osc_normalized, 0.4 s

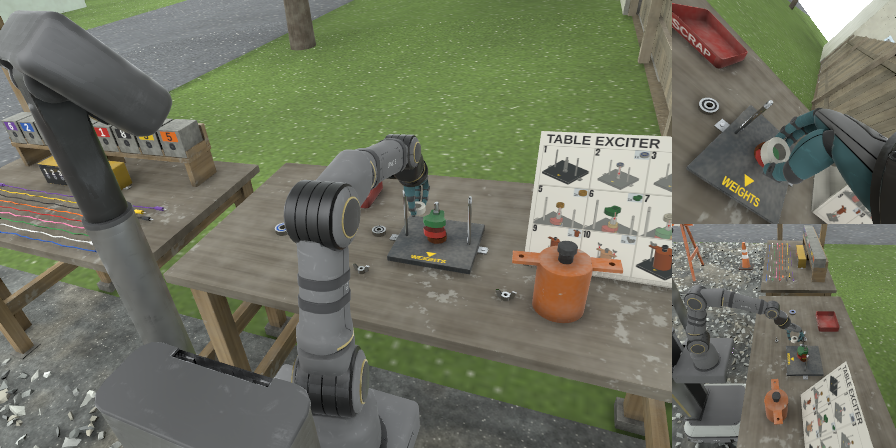R 548 6 964, 1 0 -100, 100 -7 1, 31, tips 13 16 105, 20 60 105, 5 60 105. Base. Camera -332 -270 1532, 73 41 -54, 41 -90 -13

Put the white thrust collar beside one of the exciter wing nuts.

[-0.385, 0.202, -0.369, 0.009, 0.000, -0.128, 0.61, 0.006, 0.025, -0.013, 0.000, -0.014, -0.001, 0.001, -0.017, -0.008, 0.000, 0.000, 0.000]
